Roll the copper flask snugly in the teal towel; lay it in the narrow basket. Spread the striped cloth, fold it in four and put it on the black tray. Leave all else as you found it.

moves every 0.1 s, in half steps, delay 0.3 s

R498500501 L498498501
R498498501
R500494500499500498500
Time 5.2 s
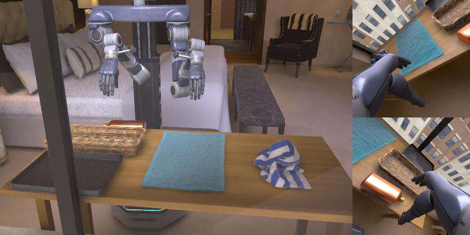C521 R429605613500600500494500400096t515488623i521606624m504606625r487607622l472604602e452606689 L522614622500600500507500600096t515512623i521394624m504394625r487393622l472396602e507626683

R502490496496500498500
R502484490493502498500e494504490
R505476488490502495500e489506483
R507470484489502493500e492504481
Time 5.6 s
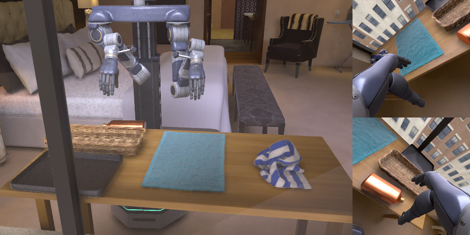C521 R429604613500600500494500400096t515488623i521606624m504606625r487607622l472604602e452606689 L522614622500600500507500600096t515512623i521394624m504394625r487393622l472396602e507626683

R507466481486502493500e492502478
R510460478485504495500e489504475
R512454477484504493500e485504470
R515450477482502491500e483504467
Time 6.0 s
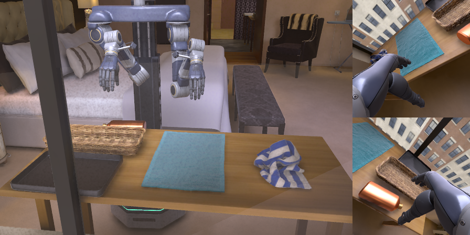C521 R431599609504600492492492401096t515488623i521606624m504606625r487607622l472604602e450606686 L522614622500600500507500600096t515512623i521394624m504394625r487393622l472396602e507626683

R516446479479500491500e479504466
R519444479479500491500e476506465
R520444480479500491500e473504462
R521444482479500491500e469506461
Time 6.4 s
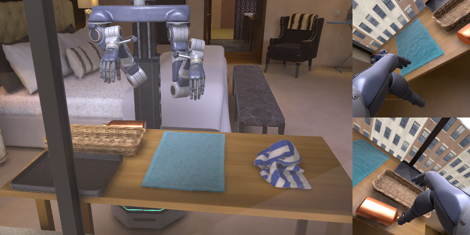C521 R434588603509597479489480403096t515488623i521606624m504606625r487607622l472604602e447607680 L522614622500600500507500600096t515512623i521394624m504394625r487393622l472396602e507626683

R522446486481498493500e465506459
R526452491482498494500e462506462
R529458494482496494500e458506463
R531464497483494496500e453506464
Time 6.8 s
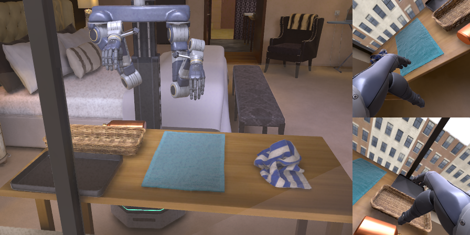C521 R439576597514592464488466407096t515488623i521606624m504606625r487607622l472604602e442608671 L522614622500600500507500600096t515512623i521394624m504394625r487393622l472396602e507626683

R533472498486494499500e450504463
R534482503489494499500e447502466
R534494506492494499500e446502470
R532504507494494500500e444500471
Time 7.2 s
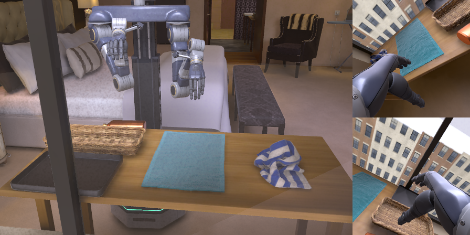C521 R446567595518587454490455411096t515488623i521606624m504606625r487607622l472604602e433609663 L522614622500600500507500600096t515512623i521394624m504394625r487393622l472396602e507626683

R529508507496494501500e444498471
R525512508497494503500e441494471
R523520509500494503500e441492474
R518532509501496504500e439492478
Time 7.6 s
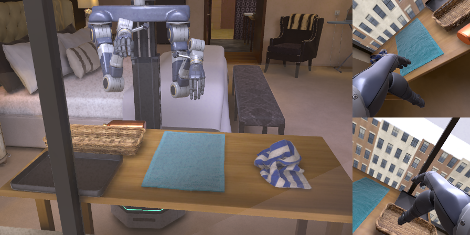C521 R454566596519584450493450414096t515488623i521606624m504606625r487607622l472604602e421609656 L522614622500600500507500600096t515512623i521394624m504394625r487393622l472396602e507626683

R512542511504496505500e439492481
R506550510507498505500e440492485
R501558510508500506500e441490490
R496564511511500507500e442490494
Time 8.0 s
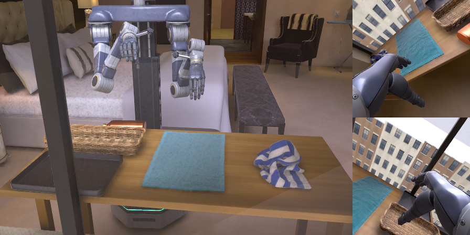C521 R459572597518585450498449414096t515488623i521606624m504606625r487607622l472604602e408607650 L521614622500600500507500600096t515512623i521394624m504394625r487393622l472396602e507626683

R489568512512502508500e445490497
R485568513512502508500e448490497
R480568514515504508500e452490499
R476568515515506508500e454490502
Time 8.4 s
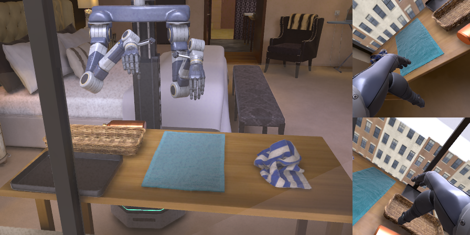C521 R459586599514589456500456410096t515488623i521606624m504606625r487607622l472604602e395605648 L521614622500600500507500600096t515512623i521394624m504394625r487393622l472396602e507626683

R473566515514506507500e457490505
R472562516514506507500e461492507
R473556518514506507500e465494506
R473550518512506505500e471494506
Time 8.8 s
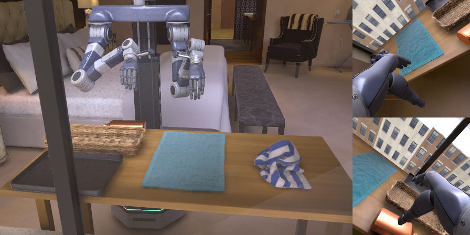C521 R454602602507593465499465406096t515488623i521606624m504606625r487607622l472604602e384603648 L521614622500600500507500600096t515512623i521394624m504394625r487393622l472396602e507626683

R476542515511506504500e474494506
R479536515508504503500e480494507
R482528513507504505500e484496503 L500500503
R485520510505504503500e488496502
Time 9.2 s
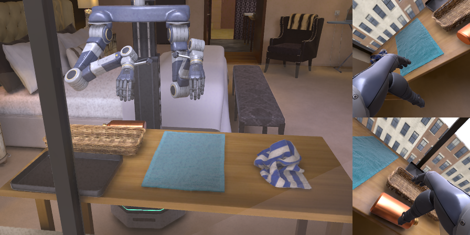C521 R448614606502597474496474404096t515488623i521606624m504606625r487607622l472604602e376602650 L521614622500600500507500600096t515512623i521394624m504394625r487393622l472396602e507626683

R491512508504502502500e493498501
R495506504e496500501
hold
hold
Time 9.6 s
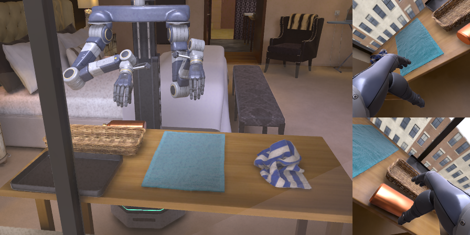C521 R444620608499598479493479403096t515488623i521606624m504606625r487607622l472604602e372601651 L521614622500600500507500600096t515512623i521394624m504394625r487393622l472396602e507626683

hold
hold
R500498503
hold
R500498503
R500498503
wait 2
R500514503t500501500i500499500r500495500l500497502
R500530503t500511503i500494502m500497501
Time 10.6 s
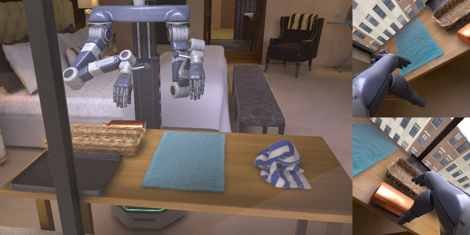C521 R444621608499598479493479402096t515488623i521606624m504606625r487607622l472604602e372601651 L521614622500600500507500600096t515512623i521394624m504394625r487393622l472396602e507626683

R500550503t500503501i500498501m500497500r500498500l500498501
R499566498t500513503i500492502m500497500r500499500l500499501e490514525
R498564494502502499500t501523502i500487502m500495500e490510519
R498552488504502499500t500501500i500502499m500499500
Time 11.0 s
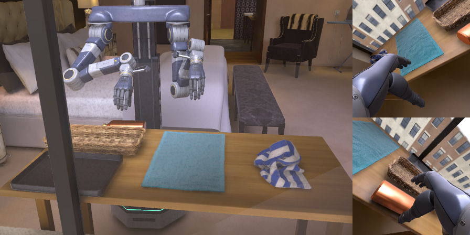C521 R444625609499598479493479402096t515493625i521603625m504605626r488602622l472602604e371602653 L521614622500600500507500600096t515512623i521394624m504394625r487393622l472396602e507626683

R498542486510500499500t500506500i500502499m500497500
R498534486516500500500t499484497i500511497m500500499
R500528484520500499500t500489498
R500528487521500497500i500507498m500501500
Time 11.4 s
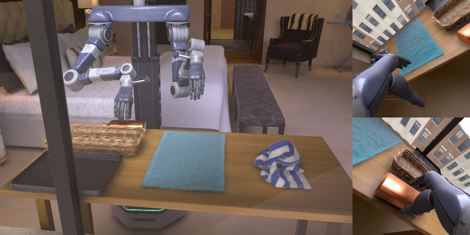C521 R444639607499598482492482402077t515505627i521592628m504601626r488602622l472601604e370605657 L521614622500600500507500600096t515512623i521394624m504394625r487393622l472396602e507626683

R498526491519500497500i501504498
R500518497513498500500
R500506500i501503498
R500500503503500500500i500502498
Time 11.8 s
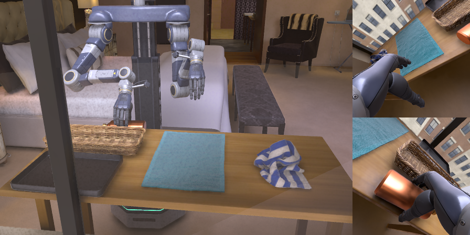C521 R443645603500600496492496400093t515493624i521600626m504601625r488602622l472601604e371605657 L521614622500600500507500600096t515512623i521394624m504394625r487393622l472396602e507626683

Ri500502498
R500500503i500504497
Ri500506496
Ri500503498
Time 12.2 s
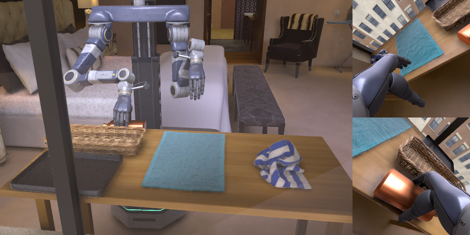C521 R443646603500600500493500400094t515492624i521601626m504601625r488602622l472601604e371605656 L521614622500600500507500600096t515512623i521394624m504394625r487393622l472396602e507626683

Ri500499501
Rt500505500i500487502m500495500r500495500l500498501
Ri500489502
Rt500504500m500495500r500495500
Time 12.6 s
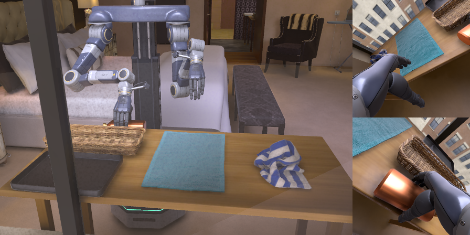C521 R443646603500600500493500400096t515492624i521605623m504601625r488602622l472601604e371605656 L521614622500600500507500600096t515512623i521394624m504394625r487393622l472396602e507626683

Rt500504500i500500501m500495500r500495500
Rt500505500m500495500r500495500
Rm499500500r500495500l500499500
Rt500504500i500502500m500501500r500501500
Rt500508501i500498500m500497500r500499500l501494503
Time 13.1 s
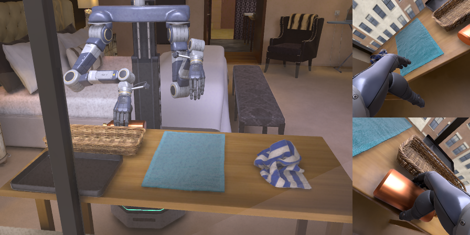C521 R443646603500600500493500400082t515499625i521596626m504595625r488595622l472599605e371605656 L521614622500600500507500600096t515512623i521394624m504394625r487393622l472396602e507626683

Rt500518501i500492501m500494500r500497500
Rt501525500i499487501m500492500
Rm500492500r500496500l500498501
Rt500524499m501491500r500495501
hold
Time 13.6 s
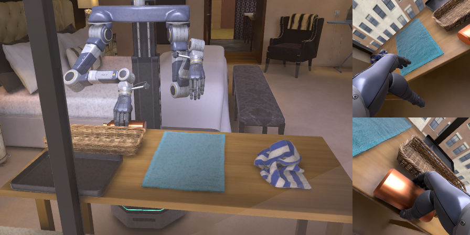C521 R443646603500600500493500400077t516503625i521595626m504595625r487595621l473594608e371605656 L521614622500600500507500600096t515512623i521394624m504394625r487393622l472396602e507626683

hold
R500492503r501496500
R500482503e498490491
R498466501e498484486
R498450501e500484482
R501434502e503482479
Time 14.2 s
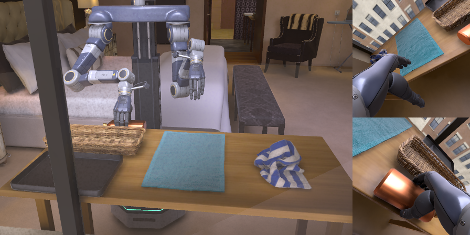C521 R443646603500600500493500400076t516503625i521595626m504595625r487595622l472593608e371605656 L521614622500600500507500600096t515512623i521394624m504394625r487393622l472396602e507626683

R501428502e505478475
R500434500e503478476
R500446503e503482479
R500460503e503486485
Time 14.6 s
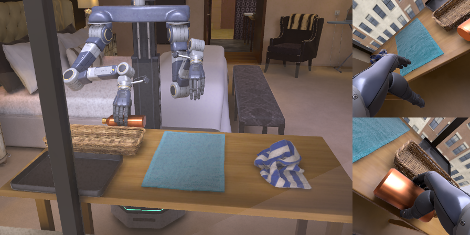C521 R443637603500600500493500400076t516503625i521595626m504595626r488595622l472593608e371602653 L521614622500600500507500600096t515512623i521394624m504394625r487393622l472396602e507626683

R498474501e502490490
R500486503e500494494
Rt498523499i501489501e500496497
hold
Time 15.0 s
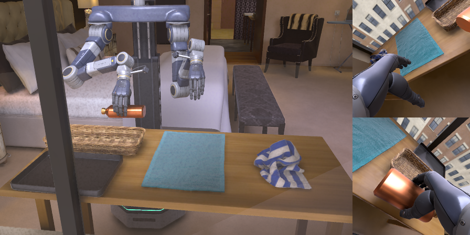C521 R443626603500600500493500400076t516503625i521595626m504595626r488595622l472593608e372598648 L521614622500600501507499600096t515512623i521394624m504394625r487393622l472396602e507626683

hold
hold
hold
B501502500
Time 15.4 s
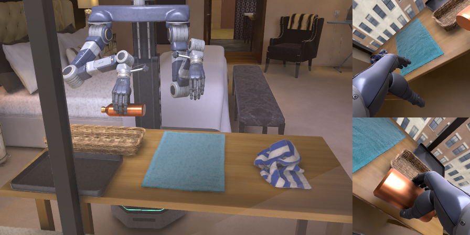C521 R443625603500600500493500400076t516503625i522594626m504595626r488595621l472593608e372598648 L521614622500600500507500600096t515512623i521394624m504394625r487393622l472396602e507626683

B505508499
B510517497
B515527495
B520535494
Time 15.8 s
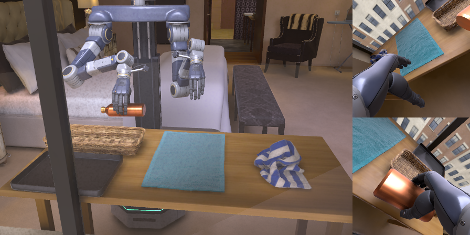C521 R444625603500600500493500400076t515503625i522594626m504595626r488595621l472593608e372598648 L522613621500600500507500600096t515512623i521394624m504394625r487393622l472396602e507626683

Rt500523499i499489501m499492500 B524542493
B528548492
B530552491
B532555491
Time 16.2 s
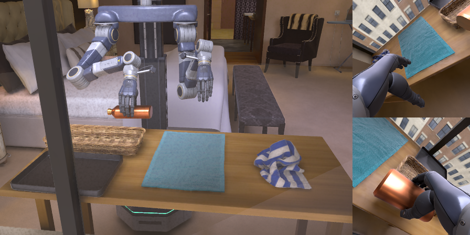C521 R454625595500600500491500400076t515503625i522594626m504595626r488595621l472593608e382598642 L532614612500600500508500600096t515512623i521394624m504394625r487393622l472396602e517626675

B533556490
B533557490
B532556491
R500494503 B531553491
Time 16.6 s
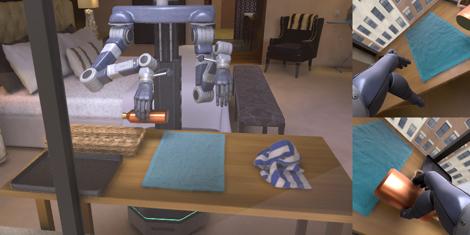C521 R473625579500600500488500401076t515503625i521594626m503595626r488595621l472593608e402598629 L552614595500600500511500599096t515512623i521394624m504394625r487393622l472396602e538626659

B529549491
B525544492
B521538494
B517530495
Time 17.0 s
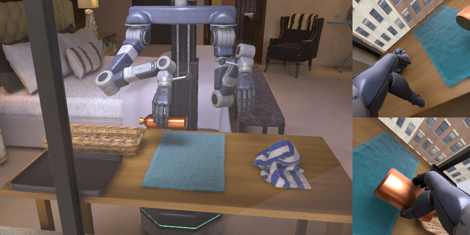C521 R493625563500600500485500401076t515503625i521594626m503595626r488595621l472593608e423598615 L572614576500600501514499599096t515512623i521394624m504394625r487393622l472396602e559626641

B512521496
B507512498
hold
hold
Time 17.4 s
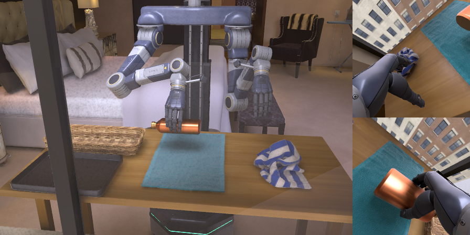C521 R505625552500600500484500401076t515503625i521594626m503595626r488595621l472593608e437598605 L585614564500600501516499599096t515512623i521394624m504394625r487393622l472396602e574626628

hold
hold
hold
hold
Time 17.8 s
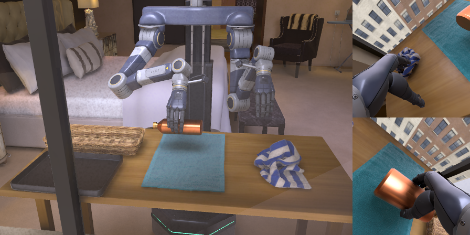C521 R506625551500600500483500401076t515503625i521594626m503595626r488595621l472593608e439598603 L585613563500600500516500599096t515512623i521394624m504394625r487393622l472396602e577626625

hold
Rt501523499m501491499r499495501
hold
hold
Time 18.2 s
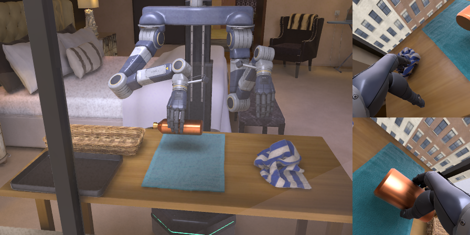C521 R506625551500600500483500401076t515503625i521594626m503595626r488595621l472593608e439598603 L586614562500600501516499599096t515512623i521394624m504394625r487393622l472396602e577626625

R507500496r500497500
R516510491
R530522483
R539530475500498500500t498523499m500492500
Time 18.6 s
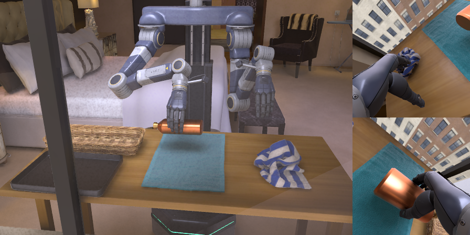C521 R506625551500600500483500401076t517503625i521594626m504594625r487594622l472593608e440598603 L586614563500600500516500599096t515512623i521394624m504394625r487393622l472396602e577626625

R542538472
R536542474
R524540485e519504494
R512534492e508504501
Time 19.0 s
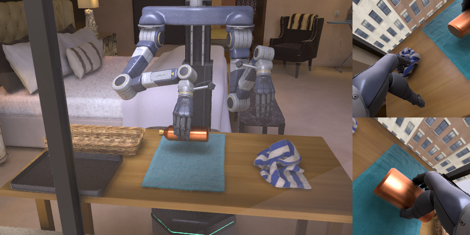C521 R513632546500600501484501401076t516503625i521594626m504594625r487594622l472593608e445598600 L586614562500600500516500599096t515512623i521394624m504394625r487393622l472396602e577626625

R503528497e502508506
R500524503e499508508
R498516504e498506507
R498506501e500502503
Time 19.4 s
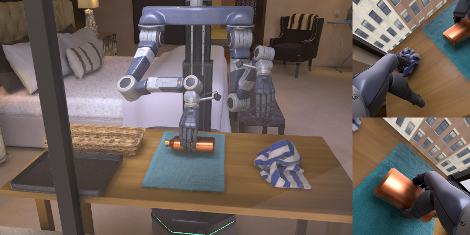C521 R518642542500600500484500401076t516503625i521594626m503595626r487594622l472593608e450600599 L586614562500600500516500599096t515512623i521394624m504394625r487393622l472396602e577626625

R500502503e500502500
Re499500498
hold
hold
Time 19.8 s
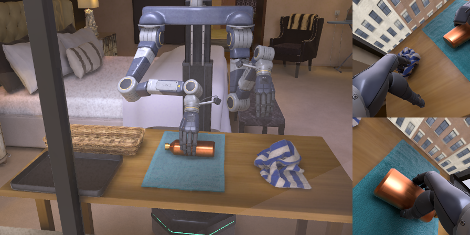C521 R518645542500600500484500401076t516503625i521594626m503594626r487594622l472593608e450601601 L586614563500600500516500599096t515512623i521394624m504394625r487393622l472396602e577626625

R498494501t498523499r501496500
hold
hold
hold
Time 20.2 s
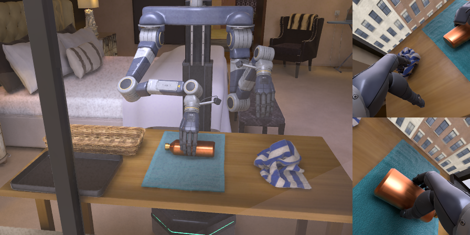C521 R518645543500600500484500401076t515503625i521594626m503595626r487595622l472593608e450601600 L586614563500600501516500599096t515512623i521394624m504394625r487393622l472396602e577626625

R500494503
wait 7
R500498503t499518500i500491501m501493500
R498502501t499507500i500497500m500497500r500499500
R498504501t500499500i500501500m500501500r500501500
Rt500498500i500502500m500502500r500502500l500502499
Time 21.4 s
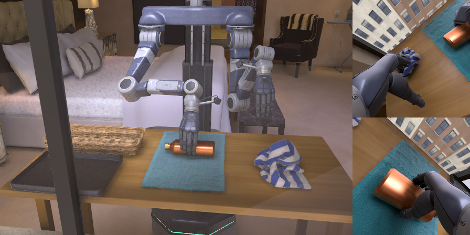C521 R518645543500600500484500401076t515503625i521594626m503595626r487595621l472593608e450601600 L586614562500600500516500599096t515512623i521394624m504394625r487393622l472396602e577626625

Rt500498500i500503500m500504500r500504500l500503499
Rt500497500i500504500m500505500r500505500l500505498
Rt500492500i500506500m500507500r500508500l499510495
Rr500506500
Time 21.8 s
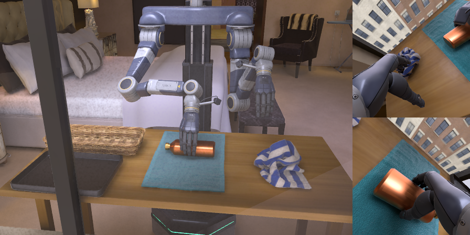C521 R518646542500600500484500401081t515500625i521596626m504596626r487596621l473593608e450601600 L586614563500600500516500599096t515512623i521394624m504394625r487393622l472396602e577626625

Rt500494499r500503500
Ri500501500
hold
R500498503
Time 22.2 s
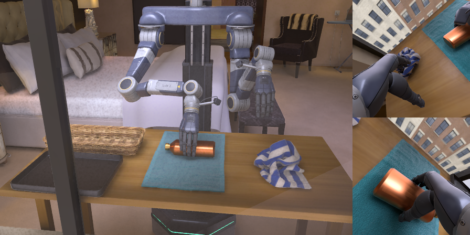C521 R518646542500600500484500401095t515493624i521602626m503603626r487604622l472599605e450601601 L586614563500600500516500599096t515512623i521394624m504394625r487393622l472396602e577626625

R500496503
R500492503
R498488501
R498476501
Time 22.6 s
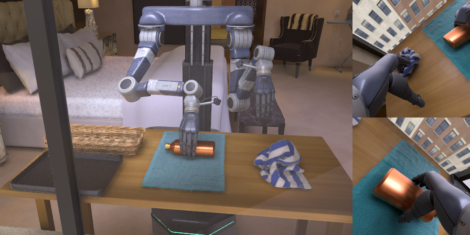C521 R518646543500600500484500401096t515491624i521603625m503603626r487604622l472599605e450601601 L586614563500600500516500599096t515512623i521394624m504394625r487393622l472396602e577626625

R498460501
R501446502
R501440502e499476480
R498450501e497478481
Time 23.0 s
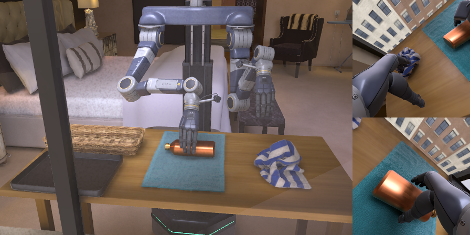C521 R518642543500600500484500401096t515491624i521603625m503603626r487604622l472599605e450601600 L586614563500600500516500599096t515512623i521394624m504394625r487393622l472396602e577626625

R500468503
R500484503
hold
hold
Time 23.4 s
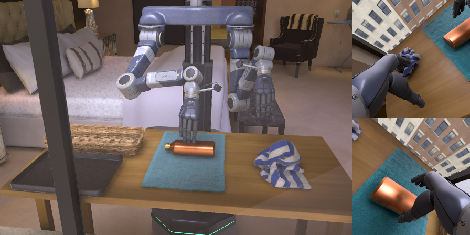C521 R518631543500600500484500401096t515491624i521603625m503603626r487604622l472599605e450596596 L586614563500600500516500599096t515512623i521394624m504394625r487393622l472396602e577626625

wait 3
L498498501
L497494497497500500500
L497488490494498500500
L494482484493498501500
L490476479488498502500e512496487
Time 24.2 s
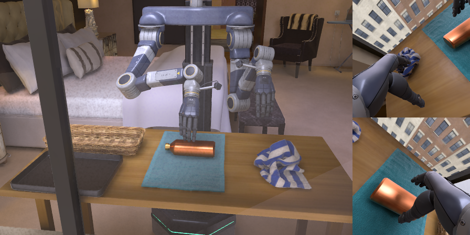C521 R518630543500600500484500401096t515491624i521603625m503603626r487604622l472599605e450596596 L586614562500600500516500599096t515512623i521394624m504394625r487393622l472396602e577626625

L488468474486498502500e517496486
L488462471483498501500e519494479
L484458466482498500500e520494475
L483452465480496501500e524492472
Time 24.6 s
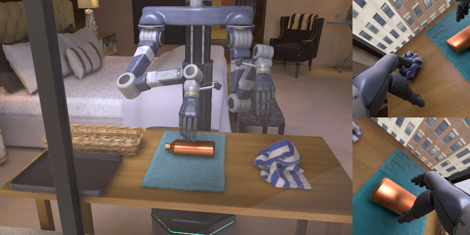C521 R518630543500600500484500401096t515491624i521603625m503603626r487604622l472599605e450596596 L584610558499600495515505599096t515512623i521394624m504394625r487393622l472396602e578626622

L480448464479496503500e528488471
L479444466477498501500e533488471
L477442467477500501500e538486470
L474444470477500501500e543482474
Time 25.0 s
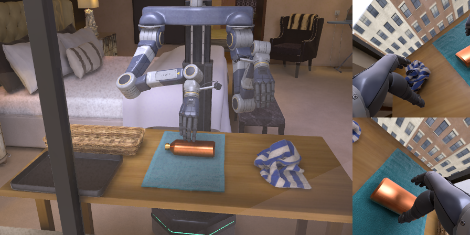C521 R518630543500600500484500401096t515491624i521603625m503603626r487604622l472599605e450596596 L581601550499598481513519597096t515512623i521394624m504394625r487393622l472396602e583624617

L469446473477502501500e547480475
L468450478477502501500e551478477
L466456482479504500500e555474482
L464466486483506499500e559470486
